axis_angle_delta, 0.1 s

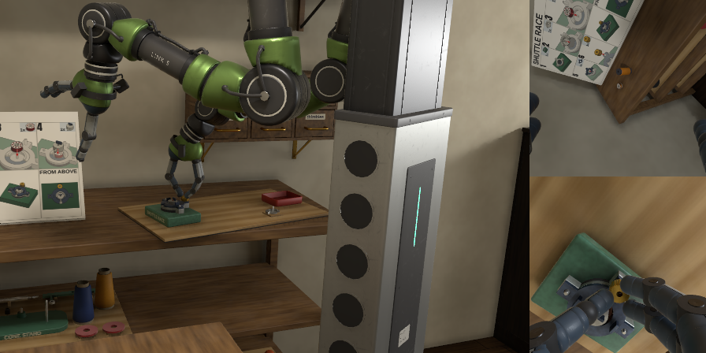R 521 -115 80, 0 0 -100, -88 -48 0, 6, tips 0 -12 146, 12 11 147, -12 11 147. L 451 300 310, 77 0 -64, -64 0 -77, 126, tips 0 75 145, 12 -74 147, -12 -74 147. Base. Camera -605 1053 512, 58 -78 -23, -80 -60 5

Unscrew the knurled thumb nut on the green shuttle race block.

right position: -0.1 -0.1 -0.1; rotation: -0.01 0.06 1.00 1.5; gripper: 0.2; thumb: 0.0 -0.1 -0.1; index: 0.0 -0.5 0.0; middle: 0.0 -0.5 0.0
left position: 0.0 0.0 0.0; rotation: 0.09 1.00 -0.04 0.1; index: 0.0 0.0 0.0; middle: 0.0 0.0 0.0
base: 0.0 0.0 0.0
